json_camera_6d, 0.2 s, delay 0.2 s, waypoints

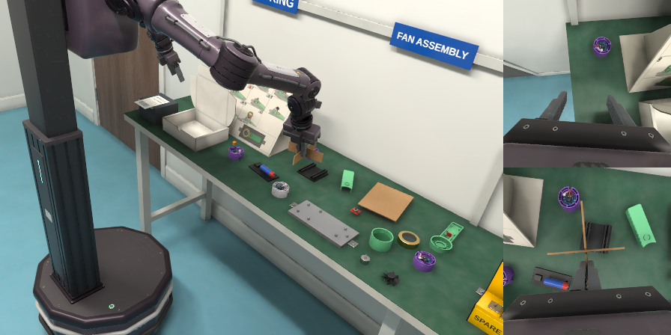R 166 -51 1467, 9 68 73, 84 34 -42, 2. L -313 -389 1871, 25 68 69, 55 49 -68, 72. Base. Camera 829, 9 -84 -53
{"right": {"position": [0.166, -0.051, 1.467], "rotation": [0.539, -0.645, 0.542, 0.838, 0.344, -0.424], "gripper": 0.002}, "left": {"position": [-0.313, -0.389, 1.871], "rotation": [0.799, -0.549, 0.246, 0.545, 0.488, -0.682], "gripper": 0.072}, "base": [0.000, 0.000, 0.000]}

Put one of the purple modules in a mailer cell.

{"right": {"position": [0.134, -0.066, 1.447], "rotation": [0.294, -0.713, 0.636, 0.956, 0.222, -0.193], "gripper": 0.000}, "left": {"position": [-0.230, -0.372, 1.917], "rotation": [0.807, -0.550, 0.217, 0.523, 0.493, -0.695], "gripper": 0.072}, "base": [-0.001, 0.000, 0.000]}
